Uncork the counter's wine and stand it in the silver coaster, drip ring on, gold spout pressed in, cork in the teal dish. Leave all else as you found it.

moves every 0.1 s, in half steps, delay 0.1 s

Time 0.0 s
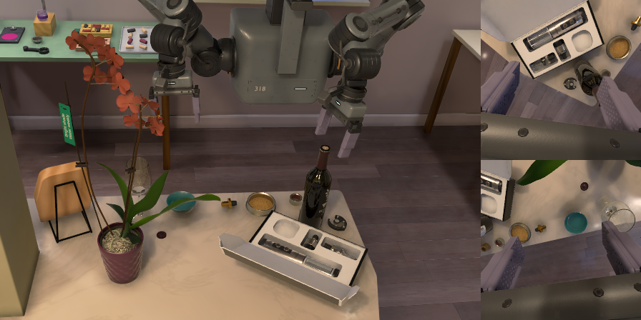C537 R473689533510599490401510498094e434622610 L571685511486599493457501591094e617623586

hold
B498501497
B493503488
B487506475
B480509463
B474512452
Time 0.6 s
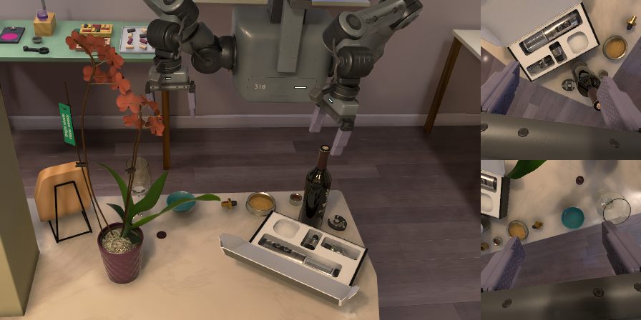C537 R469689541510599489401510503094e434622617 L565685514485599493462501593094e616623586

B469515443
B465517436
B463518430
B461519426
B460520424
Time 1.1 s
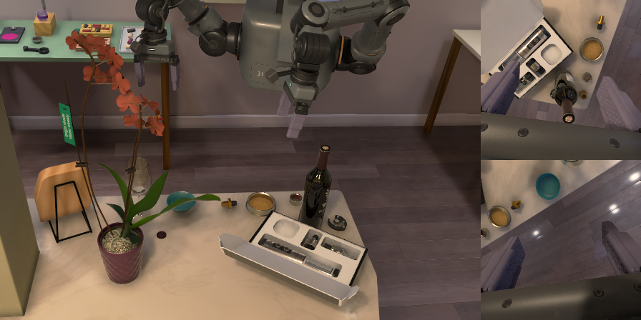C537 R454689581507599487404510527094e438622661 L541685532484599497485501599094e608623590

B459521424
B461520426
B463518431
B467516437
B471514445
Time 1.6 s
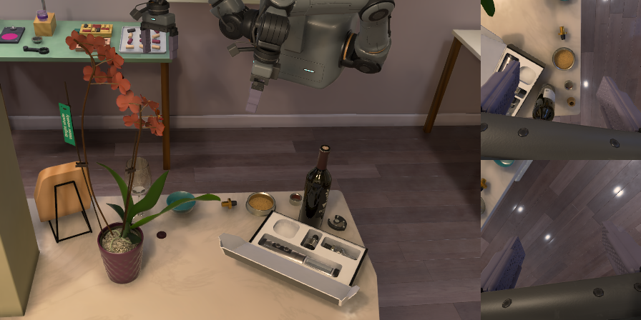C537 R450689631503599486415510552094e457622713 L521685560484599502513501599094e601623597

B476511455
B482508466
B488505478
B495503490
hold
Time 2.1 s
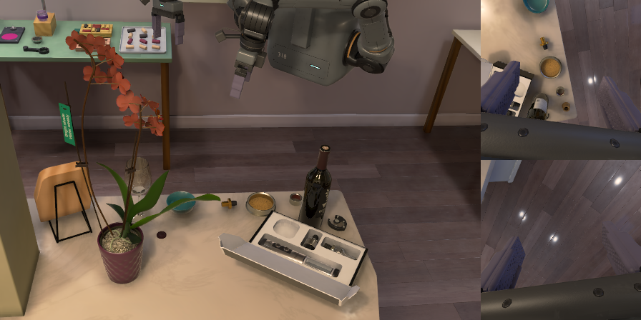C537 R453689655501599485423510563094e474622739 L513685575484599504527501596094e597623602

hold
hold
hold
hold
hold
R513494477497494503476 L511518484498502499460
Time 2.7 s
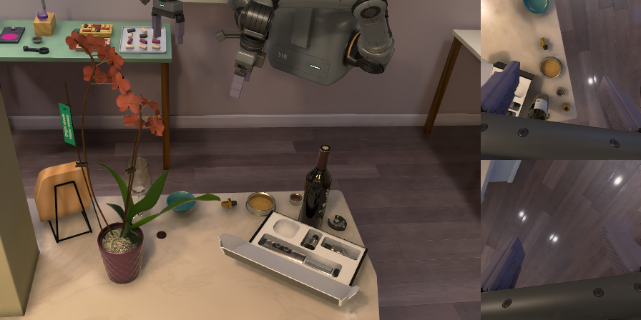C537 R453689655501599486423510563094e474622739 L513685575484599504526501596094e597623601

R528488452494486507500 L522538465497502497460
R542486431490480507500e488500468 L532556447497504497460
R551482417487476509500e475508457 L536566438497506497500
R555478409485472508500e481504451 L541572435495506496500
R556476406483470508500e486502446 L542574431493504496460e518532459
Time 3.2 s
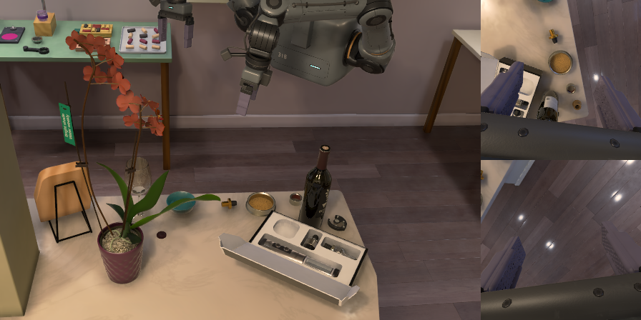C537 R462686641498598479414509551086e472622732 L519697565486599502530502595079e601627595

R556478406483470510500e489502445 L542576431493506496460e516542452
R554480405481468509500e489506445 L542576431495506496470e516550451
R553480407479468507500e488508447 L543574429495506496500e514548456
R552480411480468505500e495504453 L543574429493506496500e512552458
R549480414480466505500e501500459 L542574431493506496500e511552462
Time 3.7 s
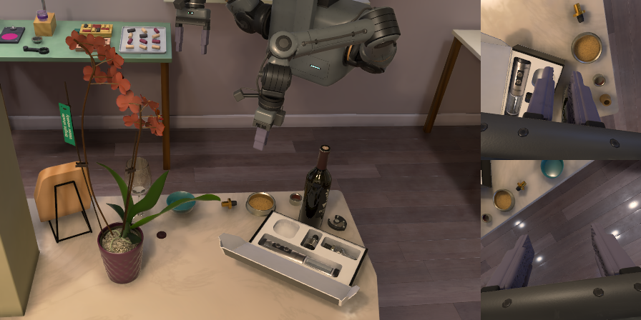C537 R477680615498593463403507522070e469622717 L531717545490599497535506593020e605638583

R548482420479466502500e500504463 L542576431493504496500e510554465
R547482424479468502500e493510465 L542576431493506496500e507554469
R543482429479468500500e484520462 L542574431495506496500e507558469
R542484433479468500500e477528462 L542574431495506496500e503558474
R540486439480468498500e475532464 L542574431493506496500e501560475
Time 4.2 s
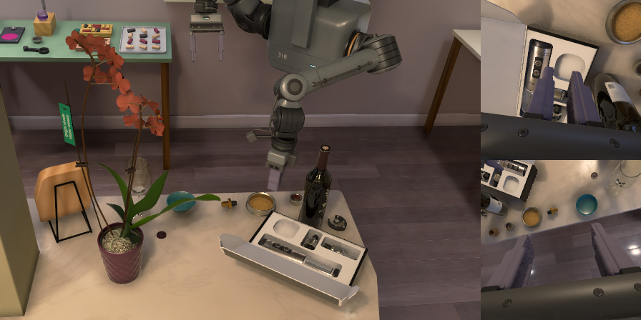C537 R490675593510584447401506490070e468624705 L543738526494599492541510591020e608653573

R539486444478468496500e476532466 L540572432493506496500e497560481
R535486450479468494500e475534470 L539570436495504496500e494560484
R533488455479466494500e479532473 L532558447495504496500e493552488
R534488460479466494500e480532474 L524544459
R535488466481468493500e482532474 L513524477496502499500
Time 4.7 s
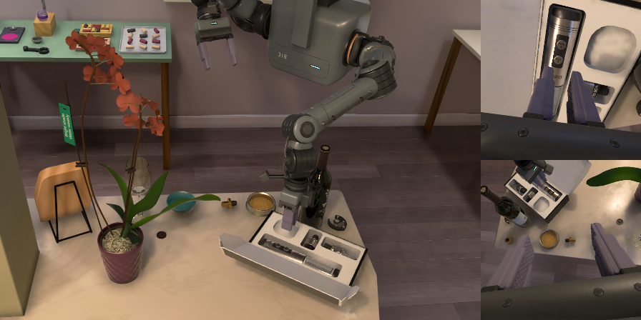C537 R500671578531572438409504459070e462633696 L553757509497599488545512588020e607669568

R531490471482468491500
R529490477482468489500
R530492482483468487500
R529490487485468487500
R525492493485470487500e486538477
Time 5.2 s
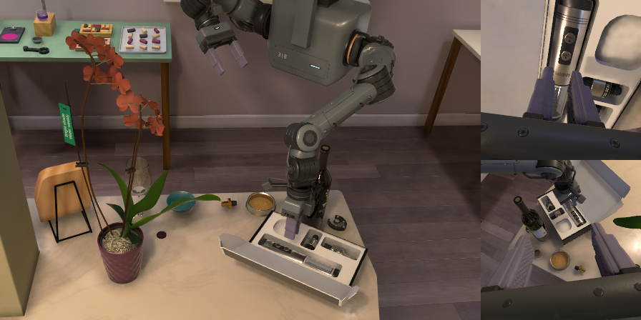C537 R509668570555558440426502433070e458641689 L555760506498599486546513588020e606672568

R521494498487474488500e485540479
R515496500492482492500e488536482
R508496500495490495500
hold
hold
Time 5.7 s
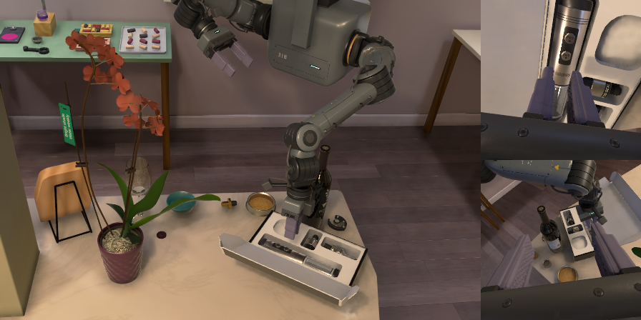C537 R514667569571547448441500419070e455650684 L555760506498599486546513588020e606672568

hold
L500514500
L500528500
L500538500
L498542499
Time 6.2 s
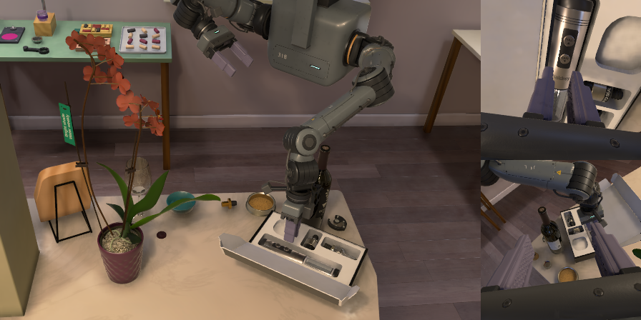C537 R514667569572547448441500419070e455650684 L555764506498599486546513588020e606673568

L498542499
L498536499
L501528498
L499520498
L498512499
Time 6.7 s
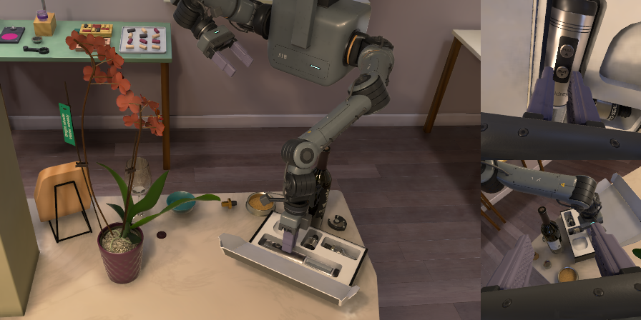C537 R514667569572547448441500419070e455650684 L555774505498599486546513588020e604680567

L498508499
hold
L502504501e499510502
L502502501500500500480e502512501
Re500498500 Le502506501
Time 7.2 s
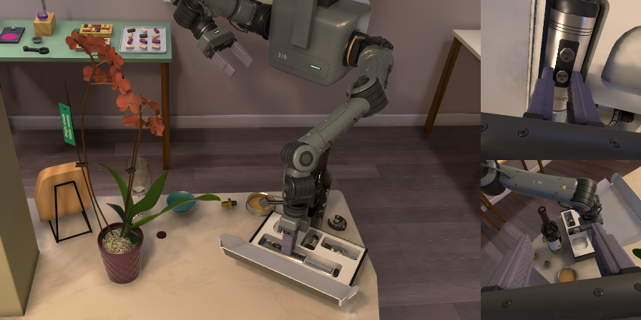C537 R514667569572547448441500419070e455650684 L554776505498599486546513588020e603682567

hold
hold
hold
hold
hold
hold
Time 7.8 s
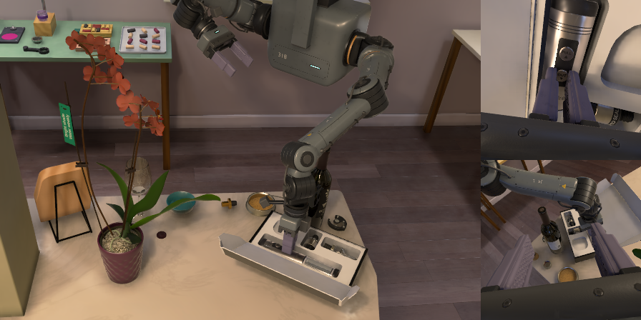C537 R514667569572547448441500419070e455650684 L555775505498599486546513588013e604682567

L500494500503500505500
L502486499506500510500
L505476497506500514500
L505470497508500517500
L502468499511500520500
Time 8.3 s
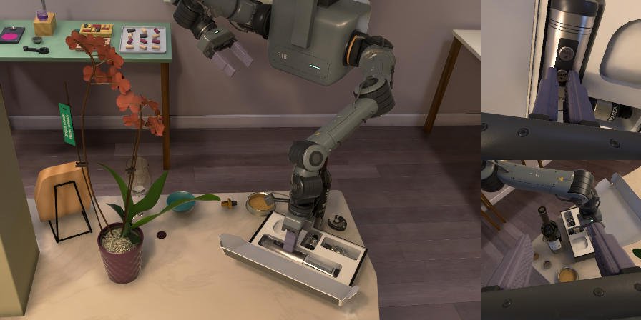C537 R514667569572547448441500419070e455650684 L555772505489599490545513588013e608681566

L500468500511500520500
L491472504510500517500
L483478508506500514500
L476486512504500509500
L476494512
